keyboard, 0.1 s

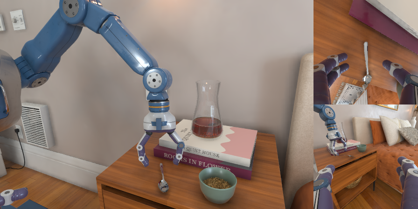R -227 241 227, 92 13 38, 38 -1 -93, 126, tips 0 -75 146, 12 74 147, -12 74 147. L -1 324 522, 0 99 -15, 100 0 -6, 71, tips 0 44 144, 12 -45 146, -12 -43 145. Camera 361, -1 28 96, 100 4 0

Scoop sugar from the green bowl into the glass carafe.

L> d4 r16 s2 i2 x1
